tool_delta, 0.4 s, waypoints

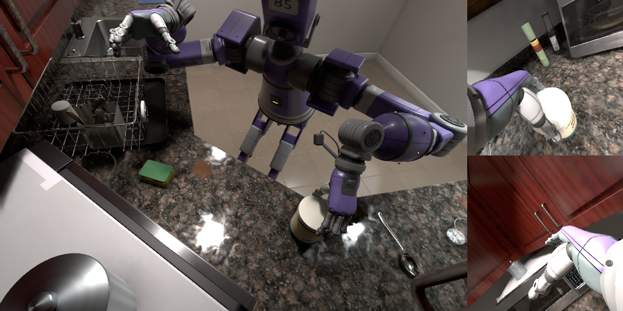R -167 257 500, 28 18 -94, -92 -23 -32, 96, tips 15 -12 123, 21 106 124, 4 106 125, -13 107 122. L 261 545 261, -12 99 1, 9 0 100, 93, tips 15 11 124, 21 -97 125, 4 -97 125, -12 -90 122. Camera 667, 6 78 63, 100 -7 0

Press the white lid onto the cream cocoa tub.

R500500500 L499500508500500500485t501449501i500532500m500517499r501505500
